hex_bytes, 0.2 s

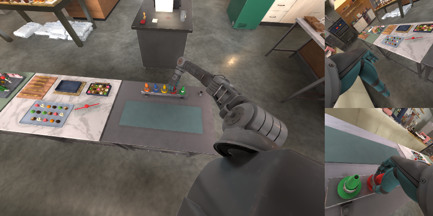R 97 739 582, 1 100 0, -69 1 -73, 38, tips 15 20 124, 24 73 125, 7 73 125, -10 40 63. L -487 382 -119, 0 100 0, 86 0 -50, 96, tips 15 12 123, 21 -106 124, 4 -106 125, -13 -107 122. Base. Head -60 62. Camera 819, 0 88 47, 100 0 0

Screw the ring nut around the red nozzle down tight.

8008008007FE80DC9AC2F8007EE8097FF7F07FC7F97F37FF8008017DE800800800800800800000800800800800800800800800800800800800800800800800800
